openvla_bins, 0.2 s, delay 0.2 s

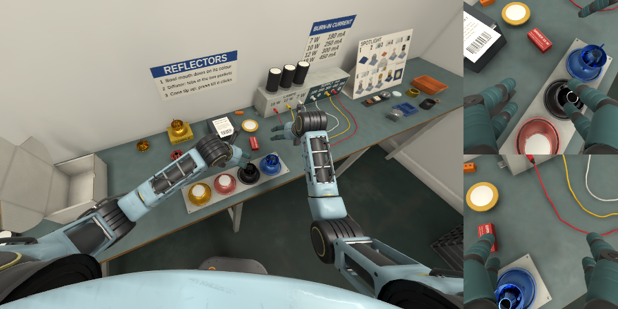R 236 -79 711, 5 5 100, 100 7 -5, 112, tips 19 -66 131, 19 66 131, -19 66 131, -19 -66 131. L 21 2 659, 32 6 94, 85 43 -32, 65, tips 19 41 132, 19 -39 131, -19 -40 132, -19 40 131. Base. Camera 1456, 0 -58 -82

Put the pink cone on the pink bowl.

128 128 128 128 128 128 255 128 128 128 128 128 128 128 128 128 128 128 128 95 122 137 124 115 115 169 128 128 128 128 128 128 128 128 128 128 128 128 128 128 128
